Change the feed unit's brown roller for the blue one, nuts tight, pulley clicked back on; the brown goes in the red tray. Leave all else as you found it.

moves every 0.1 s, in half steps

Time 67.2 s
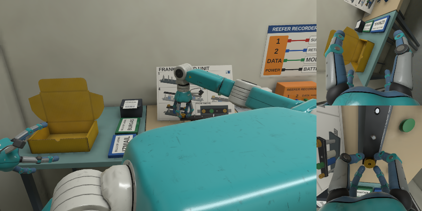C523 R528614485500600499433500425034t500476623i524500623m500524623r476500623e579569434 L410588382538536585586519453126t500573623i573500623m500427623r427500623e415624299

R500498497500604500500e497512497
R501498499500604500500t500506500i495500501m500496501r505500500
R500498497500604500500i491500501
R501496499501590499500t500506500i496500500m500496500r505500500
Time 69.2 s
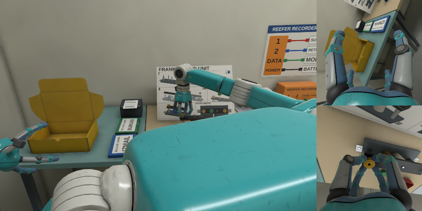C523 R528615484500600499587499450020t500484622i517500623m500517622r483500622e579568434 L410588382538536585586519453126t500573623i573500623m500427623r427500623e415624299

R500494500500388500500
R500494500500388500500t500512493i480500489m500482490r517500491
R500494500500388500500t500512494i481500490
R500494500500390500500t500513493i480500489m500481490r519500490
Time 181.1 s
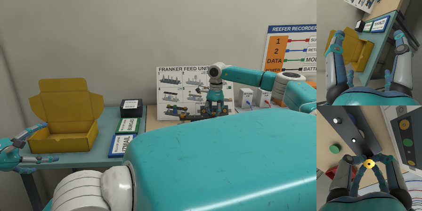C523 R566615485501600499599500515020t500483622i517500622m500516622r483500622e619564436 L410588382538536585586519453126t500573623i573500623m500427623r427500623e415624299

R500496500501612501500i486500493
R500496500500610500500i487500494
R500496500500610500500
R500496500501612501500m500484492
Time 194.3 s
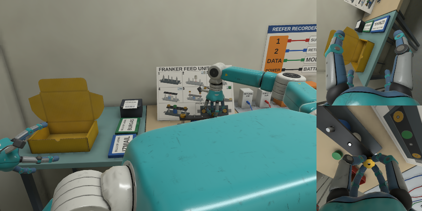C523 R566615485500600499600500505020t500483622i517500622m500516622r483500623e619565436 L410588382538536585586519453126t500573623i573500623m500427623r427500623e415624299

R500496500500610500500
R500496500500610500500t500509496
R500496500501612501500r514500493
R500496500501612501500
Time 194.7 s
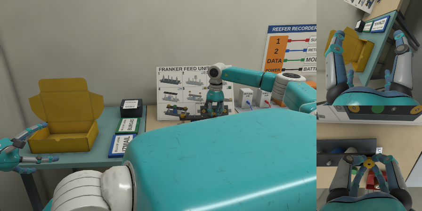C523 R566615485500600499564499423020t500483622i517500622m500516622r483500622e619565436 L410588382538536585586519453126t500573623i573500623m500427623r427500623e415624299

R500496500500610500500
R499496501500610500500
R500496500500612500500
R500496500501612501500
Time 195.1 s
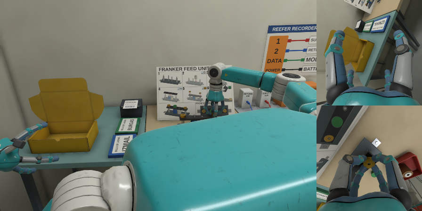C523 R566615485500600499486499401020t500483622i517500622m500516622r483500622e619565436 L410588382538536585586519453126t500573623i573500623m500427623r427500623e415624299

R500496500501610501500
R501496501500610500500t500508496i487501494m500487494r512501494
R501496501500610500500t500510495i486501493m500485492r514501493
R500496500500612500500i486501493r514501493
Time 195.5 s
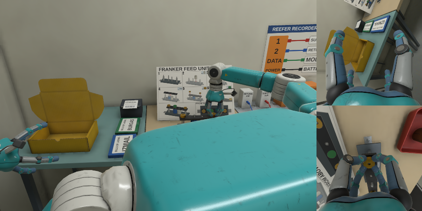C523 R566615485500600499418500443020t500483622i517500622m500516622r483500622e619565436 L410588382538536585586519453126t500573623i573500623m500427623r427500623e415624299

R501496501500612500500r514501493
R501496501500610500500i486501493r514501493
R501496499500610500500t500508496i487501494m501487494r512501494
R501496499501588501500t500504498i493500497m500493497r506500497
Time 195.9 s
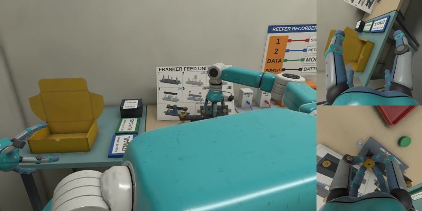C523 R566615485500600499402501522020t500483622i517500622m500516622r483500622e618565436 L410588382538536585586519453126t500573623i573500623m500427623r427500623e415624299

R501496499500546500500t500501500i500500501m500499500r501500500
R501496499500514500500t500499500i502500500m500501500r499500500
Rt500497500i503500500m500503500r498500500
Rt500496499i504500499m500504499r497500499
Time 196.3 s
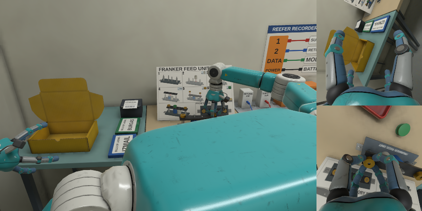C523 R566615485500600499409500541024t500481623i519500623m500518623r482500623e619565436 L410588382538536585586519453126t500573623i573500623m500427623r427500623e415624299

Rt500497500r497500500
Ri503500500m500504500r496500500
Rt500499501i503500501
R501496499500494500500t500499501m500503501r497500501
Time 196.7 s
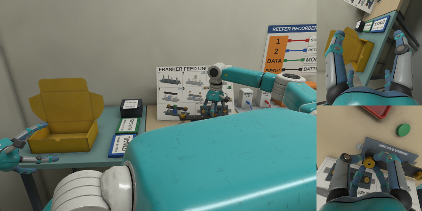C523 R566615485500600499409500541031t500477623i522500623m500522622r478500622e619565436 L410588382538536585586519453126t500573623i573500623m500427623r427500623e415624299

R501496499500458500500
R500498500500418500500t500499500
R500498500500398500500r499500500
R499496499500394500500
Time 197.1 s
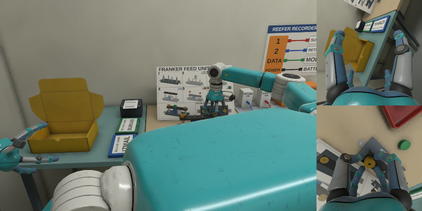C523 R566615485500600499400500492034t500476623i524500623m500523623r476500623e618565436 L410588382538536585586519453126t500573623i573500623m500427623r427500623e415624299

R500496497501394499500
R501498499501396499500
R501498499500396500500
R501498499500394500500
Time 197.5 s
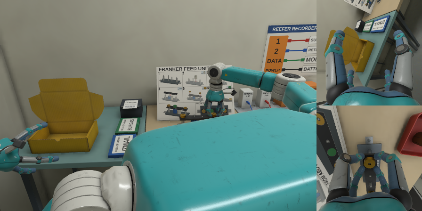C523 R566615485500600499436500424034t500476623i524500623m500524623r476500623e619565436 L410588382538536585586519453126t500573623i573500623m500427623r427500623e415624299

R501496499500394500500
R501496499500394500500
R499498499500396500500
R499498499501396499500
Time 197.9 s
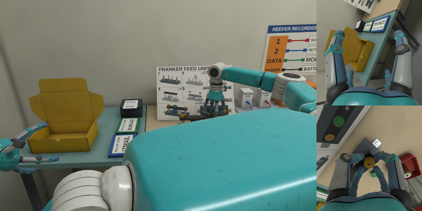C523 R566615485500600499509499400034t500476623i524500623m500524623r476500623e619565436 L410588382538536585586519453126t500573623i573500623m500427623r427500623e415624299

R501498499501394499500
R501496499500394500500
R501496499500396500500
R500496500500396500500
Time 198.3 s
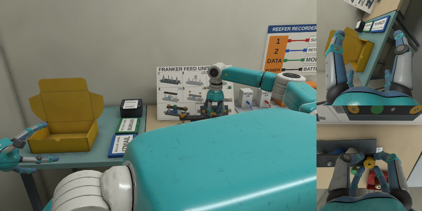C523 R566615485500600500577500436034t500476623i524500623m500524623r476500623e619565436 L410588382538536585586519453126t500573623i573500623m500427623r427500623e415624299

R501498499500394500500
R500498497500394500500
R501498499500394500500
R500496500500394500500
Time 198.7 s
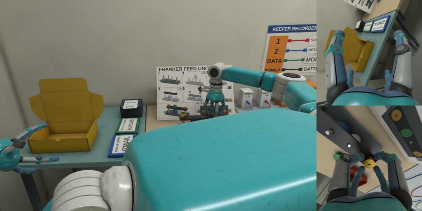C523 R566615485500600499600500500034t500476623i524500623m500524623r476500623e619565436 L410588382538536585586519453126t500573623i573500623m500427623r427500623e415624299

R499496499501396499500
R500498497501396499500
R501498499500394500500
R501498499499394499500
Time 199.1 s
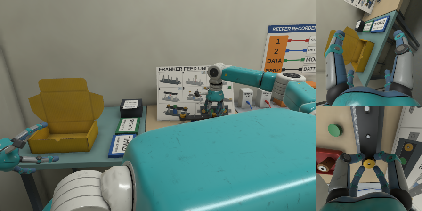C523 R566615485500600500563500578034t500476623i524500623m500524623r476500623e619564436 L410588382538536585586519453126t500573623i573500623m500427623r427500623e415624299

R501498499500396500500
R500496500500396500500t500504500i496500500m500497500r504500500
R501496499500394500500t500505500i495500500m500496500r505500500
R500496497500402500500t500505500i495500500m500496500r505500500
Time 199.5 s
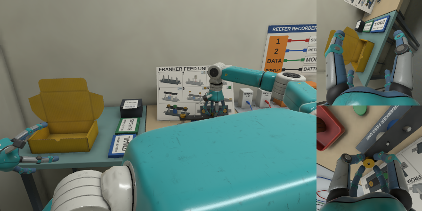C523 R566615485500600500489500599029t500479623i521500623m500522623r478500623e619564436 L410588382538536585586519453126t500573623i573500623m500427623r427500623e415624299

R501498499500442500500t500505500i494500500m500496500r505500500
R500498500500488500500t500505500i495500500m500496500r505500500
R500498500500542500500t500501500m500496500r505500500
R500498500500586500500t500503498i496500498m500498499r503500498
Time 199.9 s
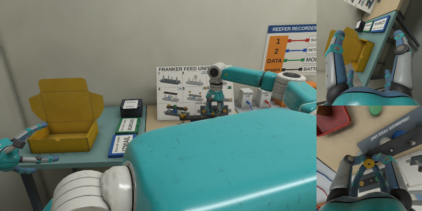C523 R566615485500600499477501597023t500482624i518500624m500518623r482500624e619564436 L410588382538536585586519453126t500573623i573500623m500427623r427500623e415624299

R500498500500604500500t500507496i489500495m500492496r509500495
R500498500500606500500t500510495i487500493m500490494r512500493
R501498499500606500500t500509496m500490495r512500494
R501496499500606500500m500491496r511500495
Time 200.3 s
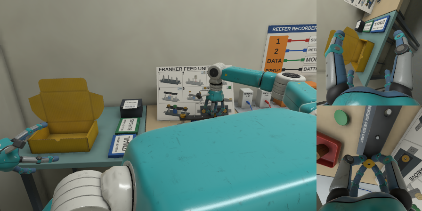C523 R566615485500600499553501585020t500483623i516500623m500517622r483500623e619564436 L410588382538536585586519453126t500573623i573500623m500427623r427500623e415624299

R500496500500606500500
R500496500501606501500
R501496499501606501500
R500496500500606500500r512500494
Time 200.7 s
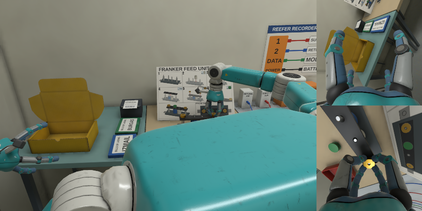C523 R566615485500600499595500532020t500483623i516500623m500517622r483500623e619565436 L410588382538536585586519453126t500573623i573500623m500427623r427500623e415624299

R500496500500606500500
R500496500500606500500
R500496500500606500500t500509496i487500494m500489495r513500494
R499496499500606500500t500510495i486500493m500488494r515500493
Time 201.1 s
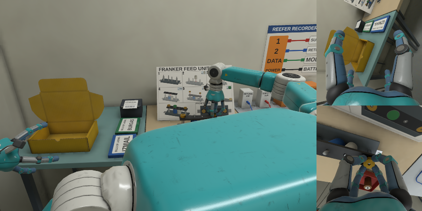C523 R566615485500600499584499446020t500483623i516500623m500517622r483500623e618565436 L410588382538536585586519453126t500573623i573500623m500427623r427500623e415624299

R499496499501606501500t500511495i484500492m500486493r516500492
R500496500501606501500
R500496500500606500500
R500496500500606500500
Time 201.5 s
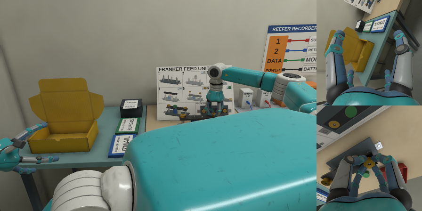C523 R566615485500600499521499402020t500484623i516500623m500517622r483500623e619565436 L410588382538536585586519453126t500573623i573500623m500427623r427500623e415624299

R500496500500606500500
R500496500500606500500
R500496500500606500500
R500496500500606500500
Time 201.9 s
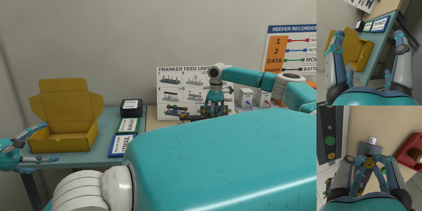C523 R566615485500600499445499416020t500484623i517500623m500517622r483500623e619565436 L410588382538536585586519453126t500573623i573500623m500427623r427500623e415624299

R500496500500606500500
R500496500500608500500
R500496500501608501500
R500496500501602501500
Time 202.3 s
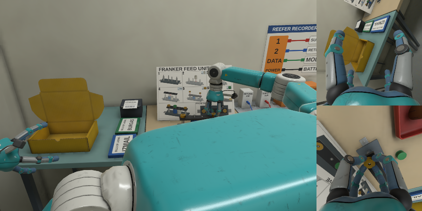C523 R566615485500600500402500479021t500483623i517500623m500518622r483500623e619565436 L410588382538536585586519453126t500573623i573500623m500427623r427500623e415624299

R499496499500566500500
hold
Rt500509495i481500490m500483492r514500493
hold
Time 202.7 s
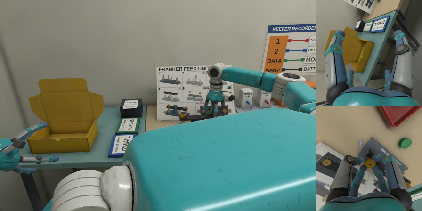C523 R566615485501600499400501508020t500484623i518500624m500518623r484500622e619565436 L410588382538536585586519453126t500573623i573500623m500427623r427500623e415624299

R499498499500504500500t500512494i478500488m500481490r516500491
R499496499500520500500t500515492i475500485m500478488r520500489
R499496499501538501500i474500484m500477487r521500488
R499496499501546501500
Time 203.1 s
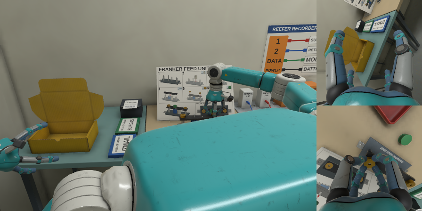C523 R566615485501600499402501518019t500484623i517500623m500517622r484500622e619565436 L410588382538536585586519453126t500573623i573500623m500427623r427500623e415624299

R499496499500546500500
R499496499500530500500
hold
hold
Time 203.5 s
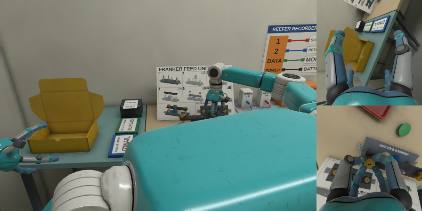C523 R566615485501600500409501542019t500484623i517500623m500517622r484500622e619565436 L410588382538536585586519453126t500573623i573500623m500427623r427500623e415624299

Rt500512494i481500490m501483491r517500491
Rt500504498i493500497m500494497r506500497
Rt500499500i501500500m500501500r499500500
Rt500498500i502500500m500502500r498500500
Rt500497500i503500500m500503500r497500500
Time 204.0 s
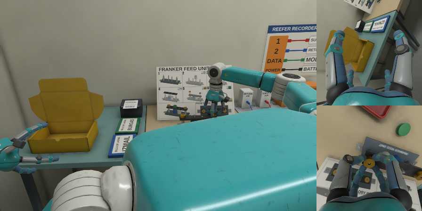C523 R566615485501600500409501542024t500481623i519500623m500519623r482500623e619565436 L410588382538536585586519453126t500573623i573500623m500427623r427500623e415624299

Rt500497500i504500500m500504500r496500500
Rt500494499i506500499m500507500r494500500
Rt500495500i505500500m500505501
hold
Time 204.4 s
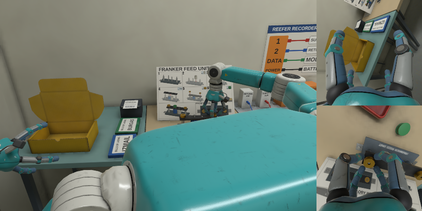C523 R566615485501600500410501543034t500476623i524500623m500524623r477500623e619565436 L410588382538536585586519453126t500573623i573500623m500427623r427500623e415624299

hold
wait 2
R501478499
R498458496501498501500t500496500i504500500m500504500r496500500
R486458477510486504500
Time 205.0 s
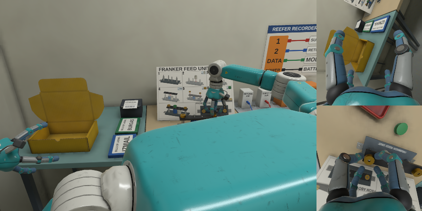C523 R566611485500600500409500542038t500474623i526500623m500526623r475500623e619563436 L410588382538536585586519453126t500573623i573500623m500427623r427500623e415624299

R473470456517470505500i503500500
R461482437527446503500
R452496426533424500500e534494490
R453512427524412492500e515500495
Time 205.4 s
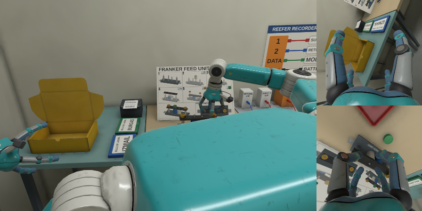C523 R557607473494598518400493504044t500471623i528500623m500529623r472500623e626561434 L410588382538536585586519453126t500573623i573500623m500427623r427500623e415624299

R461526439509408484500e496506502
R470544459491410481500
R481556474476416478500
R488554486475436483500
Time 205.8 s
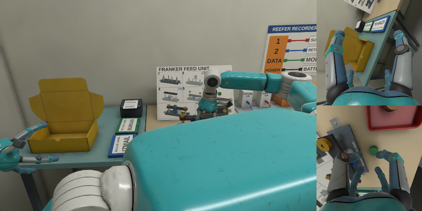C523 R551616463496599510419503441044t500471623i528500623m500529623r471500623e622564435 L410588382538536585586519453126t500573623i573500623m500427623r427500623e415624299

R495542493478458488500
R500522497487478493500
R501504499496494499500
hold
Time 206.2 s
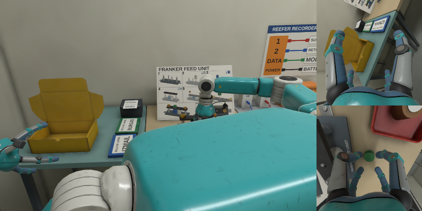C523 R550623462500600499433500426044t500471623i528500623m500529623r471500623e618567436 L410588382538536585586519453126t500573623i573500623m500427623r427500623e415624299

hold
R501516499
R500534497
R500534497
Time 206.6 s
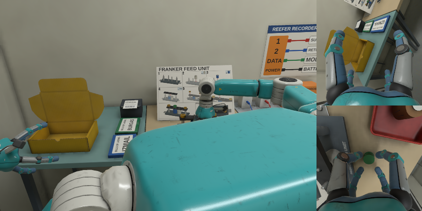C523 R550626462500600499432500426044t500471623i528500623m500529623r471500623e618569436 L410588382538536585586519453126t500573623i573500623m500427623r427500623e415624299

R500522500
R500510500
hold
hold
Rt500504500i496500500m500495500r503500500
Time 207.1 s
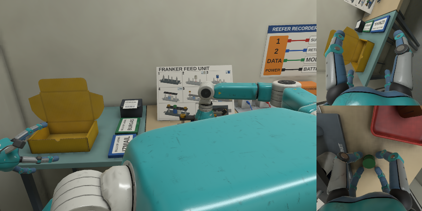C523 R550630462500600499432500426044t500471623i528500623m500529623r471500623e617571436 L410588382538536585586519453126t500573623i573500623m500427623r427500623e415624299

Rt500512500i488500500m500487500r511500500
Rt500512500i488500500r511500500
Ri492500500m500494499r511500500
Rt500501500r505500500
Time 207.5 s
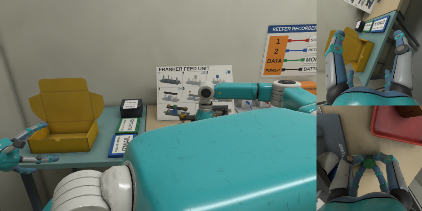C523 R550630462500600499432500426027t500481624i520500624m500521624r480500624e617571436 L410588382538536585586519453126t500573623i573500623m500427623r427500623e415624299

R501498499t500511494i485500492m500483491r514500493
Rt500520488i472500482m500470482r526500483
Ri472500482r526500483
Rt500519489m500471483r526500484
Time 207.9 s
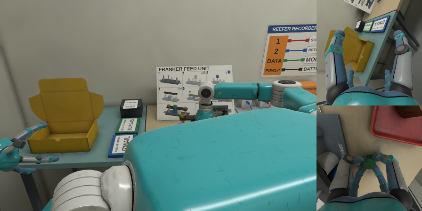C523 R550630462500600499432500426023t500482623i518500623m500519623r482500622e618571436 L410588382538536585586519453126t500573623i573500623m500427623r427500623e415624299

hold
hold
R500486500
R499470499
R499446501
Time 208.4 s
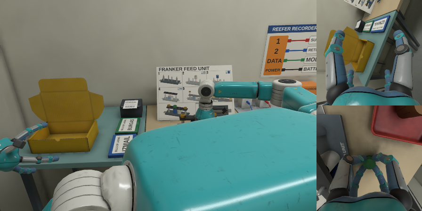C523 R550627462500600499432500426023t500482623i518500623m500519623r482500622e618570436 L410588382538536585586519453126t500573623i573500623m500427623r427500623e415624299

R499428504
R493420513
R490424523
R486442539
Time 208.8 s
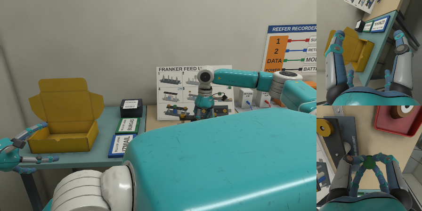C523 R549611465500600500432500426023t500482623i518500623m500519623r482500622e615562437 L410588382538536585586519453126t500573623i573500623m500427623r427500623e415624299

R484460550
R477480566
R475494575
R480508560t500520488i472500482m500471482r527500482
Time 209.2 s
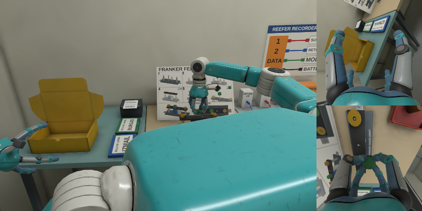C523 R544607479500600499432499426023t500482623i518500623m500519623r482500622e602560438 L410588382538536585586519453126t500573623i573500623m500427623r427500623e415624299

R488512540t500522486i469500479m500468479r530500479
R495508520t500524485i467500477m500466477r532500477
Rr531500478
hold
